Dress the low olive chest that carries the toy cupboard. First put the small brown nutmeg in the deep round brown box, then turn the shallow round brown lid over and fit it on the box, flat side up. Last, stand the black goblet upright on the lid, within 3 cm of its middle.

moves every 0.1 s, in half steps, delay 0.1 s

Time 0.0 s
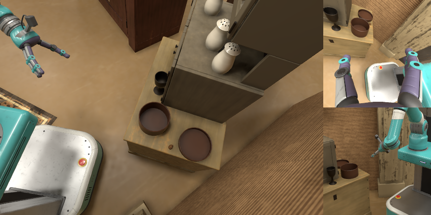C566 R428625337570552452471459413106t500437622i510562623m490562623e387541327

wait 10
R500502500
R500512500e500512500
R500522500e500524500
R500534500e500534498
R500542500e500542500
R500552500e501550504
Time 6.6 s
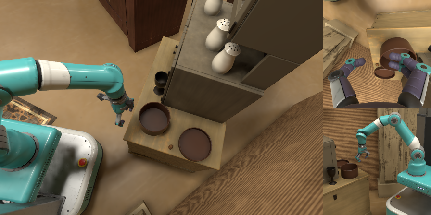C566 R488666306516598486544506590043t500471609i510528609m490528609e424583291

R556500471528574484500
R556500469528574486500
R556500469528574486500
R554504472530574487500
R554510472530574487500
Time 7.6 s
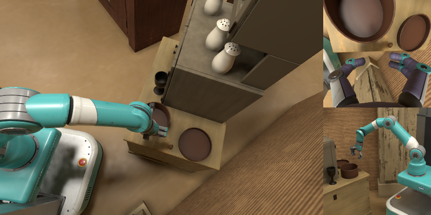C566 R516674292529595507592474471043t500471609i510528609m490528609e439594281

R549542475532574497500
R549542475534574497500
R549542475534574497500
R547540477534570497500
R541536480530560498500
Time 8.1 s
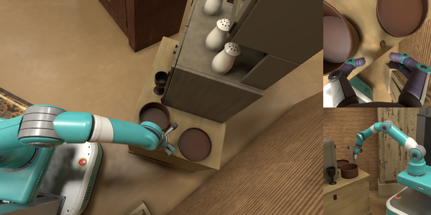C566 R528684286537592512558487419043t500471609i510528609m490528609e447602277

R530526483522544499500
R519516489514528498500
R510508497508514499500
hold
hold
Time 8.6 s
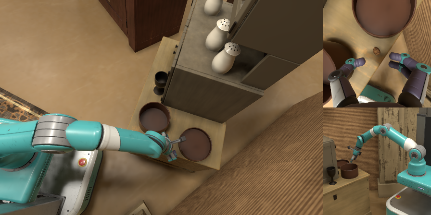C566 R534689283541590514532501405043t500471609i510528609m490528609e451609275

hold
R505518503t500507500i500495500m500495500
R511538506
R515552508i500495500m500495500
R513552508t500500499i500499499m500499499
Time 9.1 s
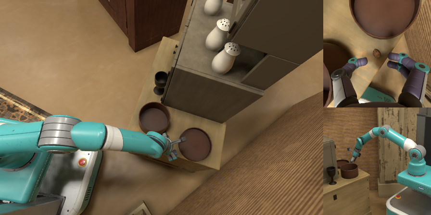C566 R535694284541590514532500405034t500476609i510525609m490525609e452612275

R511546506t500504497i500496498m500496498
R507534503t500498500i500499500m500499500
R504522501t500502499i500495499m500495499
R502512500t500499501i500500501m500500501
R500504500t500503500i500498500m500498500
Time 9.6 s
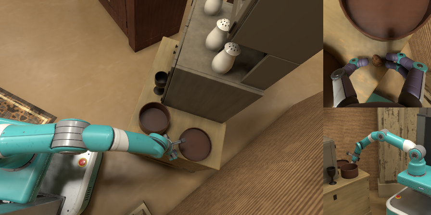C566 R537703285541590514532500405029t500478607i510521608m490521608e456621276

R500502500t500500501i500501501m500501501
hold
Rm500502502
Rt500504500i500496500m500497501
Rt500505500i500495500m500496501
hold
Rt500503500i500495500m500496501
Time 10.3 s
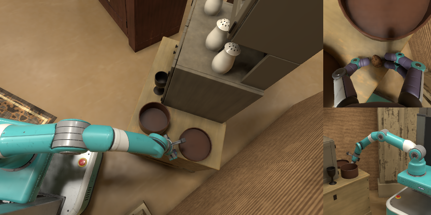C566 R537703285541590514532500405024t500481608i510519609m490519608e456621276

Rt500502500i500495500m500496501
Rt500502500i500495500m500496501
Rt500503500i500495500m500496501
Rt500498500i500495500m500501501
Ri500495500
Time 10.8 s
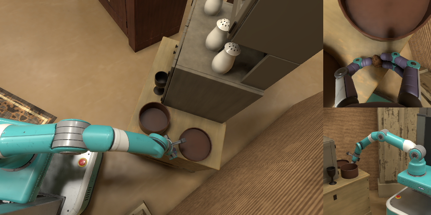C566 R537703285541590514532500405016t500484609i510512609m490515609e456621276

Ri500495500
Ri500495500
Ri500495500
Rt500503499i500500499m500499500
Rt500506498i500500499m500498500
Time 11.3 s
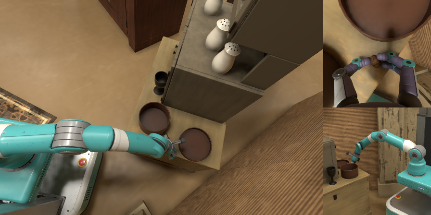C566 R537703285541590514532500405015t500481609i510506609m490515609e456621276

hold
Ri500498499m500497500
Ri500497499m500496499
hold
hold
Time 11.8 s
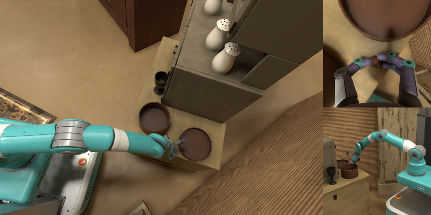C566 R537703285541590514532500405012t500484608i510506609m490515608e456621276

R498484500
R494466501498500500500
R490442503496496499500
R487430510494490499500t500503499i500498499m500498500
R483422523492482499500
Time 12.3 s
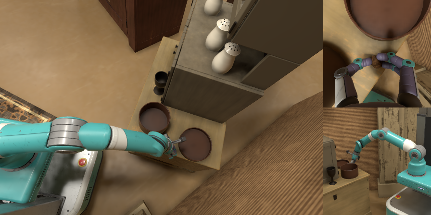C566 R536697285541590513533499406012t500484608i510506609m490514608e454616276

R479424535490476499500
R472440555488472500500m500497499
R466458570486472500500
R460478583486472500500
R457494589486472498500
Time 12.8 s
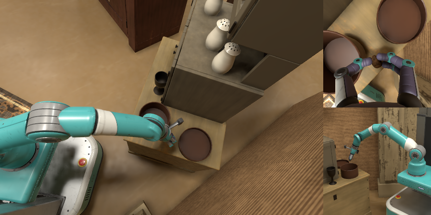C566 R529680298539591513553489416012t500484608i510506609m490515609e446602284

R458506585488474500500
R464512572490476499500
R473512550492482501500
R483510533494490501500
R492506515498496500500
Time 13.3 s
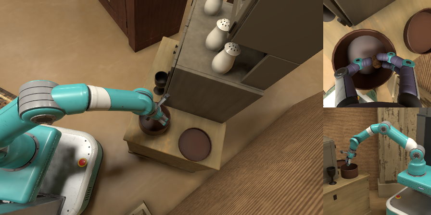C566 R521681315538592512568481429012t500484608i510506609m490515609e443600292

hold
hold
hold
R504528499
R506556501
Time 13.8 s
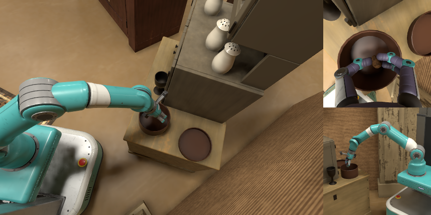C566 R520682317537592511569480431012t500484608i510506609m490515609e442600293

R509574503
R509572503
R506564501
R502548500
R500528500
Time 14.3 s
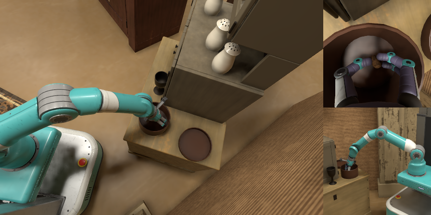C566 R521698318537592511570481431012t500484608i510506609m490515609e448610295

R500514500
R500506500i500499500m500497498
R500502500
hold
hold
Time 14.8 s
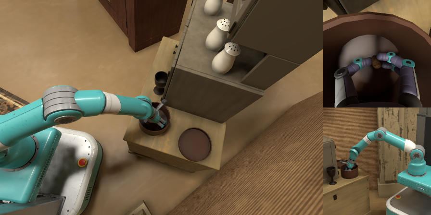C566 R521702318537592511569480431012t500484608i510506609m490514609e449612295

R500500500t500501499m500498499
Rt500499500i500499500m500500501
R500498500t500498500i500502500m500501500
R500496500t500497500i500503500m500503500
R500490500t500496500i500505500m500504500
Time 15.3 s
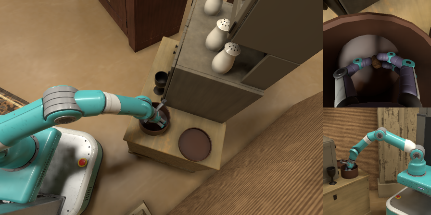C566 R521702318537592511569481431013t500483608i510506609m490515609e449612295

R500482500t500493500i500512500m500508500
R498464500t500493501i500515500m500508500
R496448499500498500500t500495501i500513500m500505500
R501430492498496498500t500498500
R511426482496492499500
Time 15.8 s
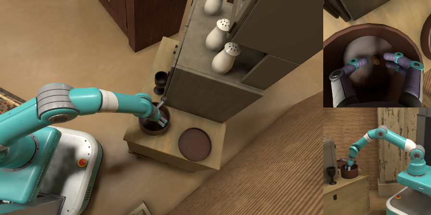C566 R521693317537592512570480431033t500475609i510521609m490523609e446605294

R530436469491486497500
R546454457489480496500
R561474446487476494500
R568492443485474492500
R567510446485474492500
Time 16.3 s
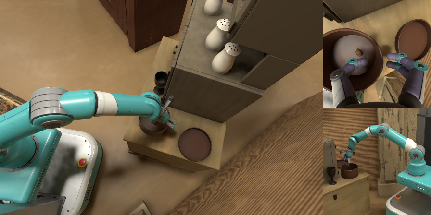C566 R530681309539592510578473443035t500475608i510524609m490524609e447606289

R561524450485474492500
R552534458487478492500
R542538468487480494500
R529532477491486495500
R518522487493490497500
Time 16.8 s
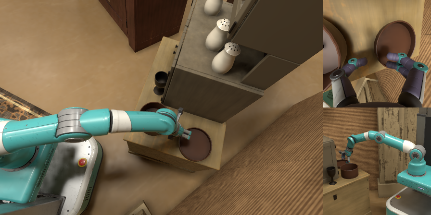C566 R545688296542590507586462466035t500475609i510524609m490524609e457626284

R509510493
hold
R500500500
hold
R500502502t500506500i500496500m500496501
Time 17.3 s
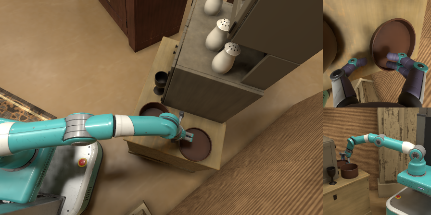C566 R546690295543590506587461470035t500475609i510524609m490524609e457629283

R504518501i500495500
R506534501t500506500i500495500m500495500
R508544501i500495500m500495500
R506544501i500495500m500494500
R504540501t500501500i500495500m500495500
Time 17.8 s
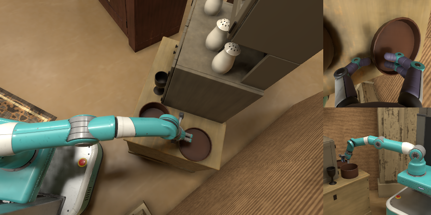C566 R548697295543590506587461469023t500481609i510518609m490518609e459638284

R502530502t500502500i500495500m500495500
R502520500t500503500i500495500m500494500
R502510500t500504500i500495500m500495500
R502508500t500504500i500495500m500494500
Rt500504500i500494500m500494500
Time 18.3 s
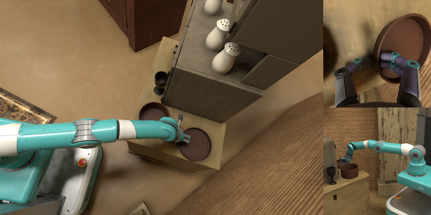C566 R548702295543590507587461469012t500485608i510511610m490511610e459643284

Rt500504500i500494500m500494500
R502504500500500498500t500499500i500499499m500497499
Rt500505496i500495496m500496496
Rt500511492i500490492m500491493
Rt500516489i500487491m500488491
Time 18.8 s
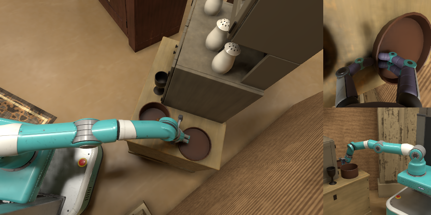C566 R548702295543590507587461469007t500486608i510509610m490506610e459642284

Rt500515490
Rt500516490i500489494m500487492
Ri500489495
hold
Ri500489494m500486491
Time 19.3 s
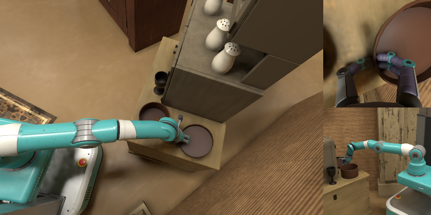C566 R548702295543590507587461469002t500489607i510505608m490506609e459642284

R500500500
R500482500
R500460500
R496440503500502500500
R489438508500502502500
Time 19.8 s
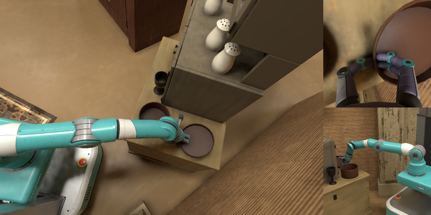C566 R548699295543590507587461469002t500489608i510505609m490506609e459639284

R480438515503506504500
R469442521503510506500
R454444529503512510500
R443446537504514512500
R434456544504518512500
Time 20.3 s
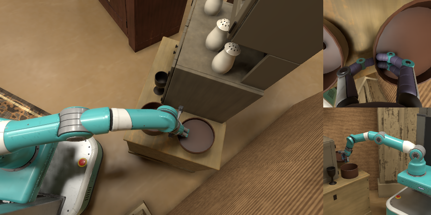C566 R542684300540592506586465463002t500489608i510505609m490506609e455621286

R426468549504518512500
R421482552506518513500
R417492555506518513500
R414500559504520514500
R410504560504520514500
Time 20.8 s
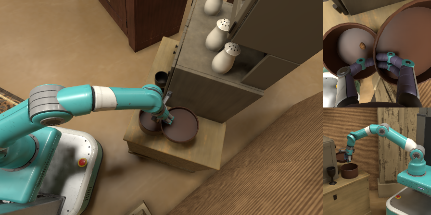C566 R520677314530595504581477447002t500489608i510505609m490506609e443601294

R413508557506518513500m500486490
R419514552506516513500
R435518542503514510500
R454522531503510508500
R474522518
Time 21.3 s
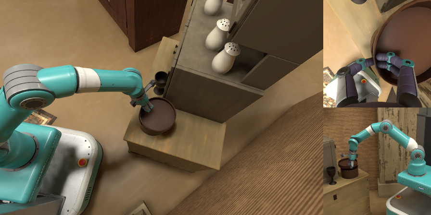C566 R501680327522598504574486434002t500489608i510505609m490506609e435595299

R489522508500502502500
R496516503
R500510500
R502504500
hold
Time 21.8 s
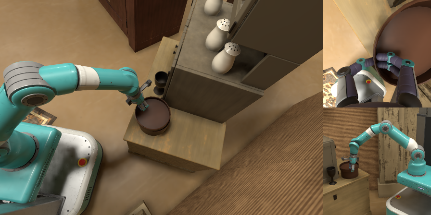C566 R498684329520598504573488433002t500489608i510505609m490506609e436596300

Ri500490495m500485489
hold
Rt500511492i500493496m500489492
Rt500504498i500497499m500496498
R498500500t500499500i500501500m500501500
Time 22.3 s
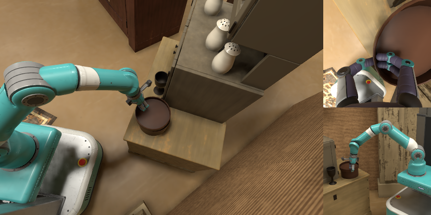C566 R498684329520598505574488433002t500489608i510505609m490506609e436596300

R498500502498500498500t500498500i500502500m500502500
R499500504493502493500t500496500i500504500m500504500
R498500502484502486500t500495500i500505500m500505500
R498500502477504479500t500489500i500514500m500513500
R498502502472504474500t500491500i500514500m500513500
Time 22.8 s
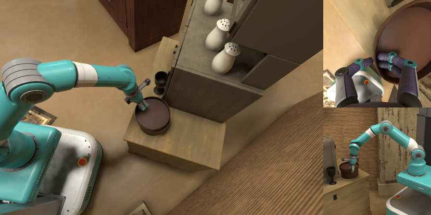C566 R498684329527596497572478434011t500485608i510509609m490510610e434596302

R501502504470504472500t500494500i500511500
R501502504469504470500
R503500504467504470500
R501500504465504469500
R503502504465506467500
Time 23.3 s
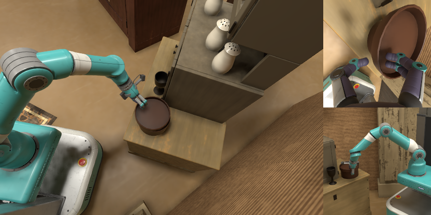C566 R499684329548583471560445442030t500477608i510522609m490522610e431598311

R503502504464506463500
R503502504462504463500
R501500504460504463500
R501500504460504463500
R501502504462506463500
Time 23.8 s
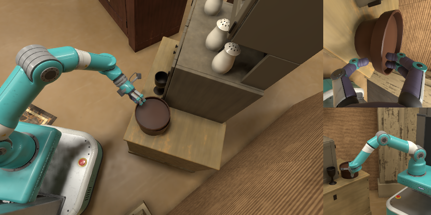C566 R500684330567550446535414464031t500477608i510522609m490522610e429609323

R500502502462506465500
R500502502462506465500
R502502502463504467500
R500504502472504472500
R500502502481502481500
